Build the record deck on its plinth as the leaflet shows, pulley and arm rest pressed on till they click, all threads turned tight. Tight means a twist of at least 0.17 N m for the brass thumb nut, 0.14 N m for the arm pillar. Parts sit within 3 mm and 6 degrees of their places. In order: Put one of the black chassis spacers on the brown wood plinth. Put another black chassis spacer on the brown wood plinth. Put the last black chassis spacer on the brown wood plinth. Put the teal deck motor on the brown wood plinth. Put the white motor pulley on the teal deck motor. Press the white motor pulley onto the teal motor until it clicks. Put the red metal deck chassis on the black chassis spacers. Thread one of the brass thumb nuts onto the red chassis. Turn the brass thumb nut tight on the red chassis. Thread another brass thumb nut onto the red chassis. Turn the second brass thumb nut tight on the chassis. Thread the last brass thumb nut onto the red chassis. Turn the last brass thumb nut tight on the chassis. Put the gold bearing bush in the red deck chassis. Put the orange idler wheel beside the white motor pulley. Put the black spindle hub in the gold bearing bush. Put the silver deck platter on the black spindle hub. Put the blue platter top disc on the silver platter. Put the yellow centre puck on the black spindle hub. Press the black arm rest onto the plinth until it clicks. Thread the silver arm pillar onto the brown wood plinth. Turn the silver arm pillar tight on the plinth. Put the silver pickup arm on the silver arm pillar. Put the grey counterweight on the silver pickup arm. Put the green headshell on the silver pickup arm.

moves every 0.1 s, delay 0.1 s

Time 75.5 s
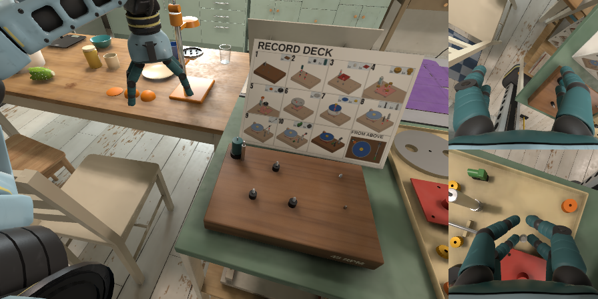C546 R631605291505587450400500491008t519488631i519512631m481514632r481486632e607544245 L457569363499600500594501533112t519566631i519434631m481434631r481566631e405535310

Rr500503499
hold
Rm500497499
Rm500497499
R499500499500499500500r500504499
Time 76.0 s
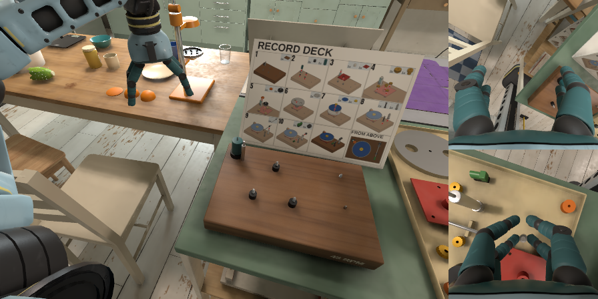C546 R631605291505587450400500491008t519488631i519512631m481514631r481486632e607544245 L457569363499600500594501533112t519566631i519434631m481434631r481566631e405535310

R497500499500491500500m500496499
R495499500500480500500
R488499503500464500500e503486491
R480499507500451500500m500496498r500504498e503482489
R469498512500443501500r500505498
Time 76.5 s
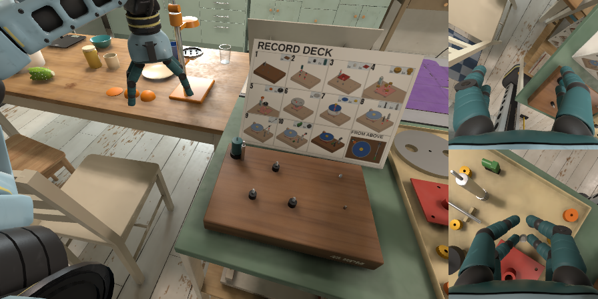C546 R628605292520586454408500461008t519488631i519512631m481513632r481486632e608541243 L457569363499600500594501533112t519566631i519434631m481434631r481566631e405535310

R459495517500440501500
R450492522500439501500m500495498
R443489525500439500500
R438487528500439500500e493484502
R435486529500439501500r500505498e492485503
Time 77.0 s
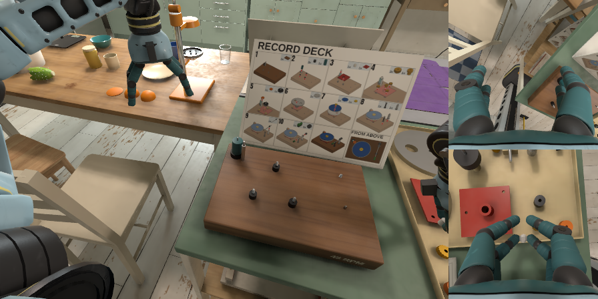C546 R611603301548586485470500405008t519488631i519512631m481513631r481487631e609533239 L457570363499600500594501533112t519566631i519434631m481434631r481566631e405535310

R435487530500439501500e492487504
R435488530500439501500r500506498
R436489529500439501500
R437491529500438502500
R437492529500438502500m500494499
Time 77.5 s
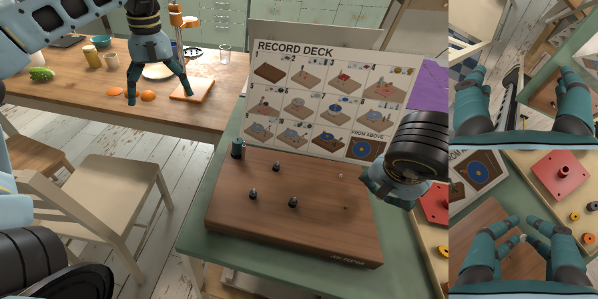C546 R581597315540586530562499421009t519488631i519512631m481513631r481487631e605528241 L457569363499600500594501533112t519566631i519434631m481434631r481566631e406535310

R436492531501439502500e495505510
R434491532501442502500
R433489534501446502500m500494498
R432488535501452502500r500506498
R432486535501457502500
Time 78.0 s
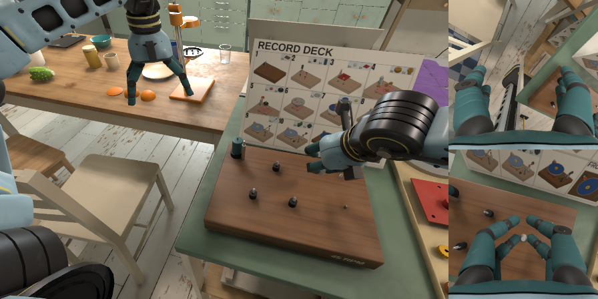C546 R547593331496587549599499511009t519488631i519512631m481513632r481487631e601530248 L457569363499600500594501533112t519566631i519434631m481434631r481566631e406535310

R432485535501462502500
R432485535501466502500m500493497r500507498
R435486533501475502500
R440489530501484502500
R451494523
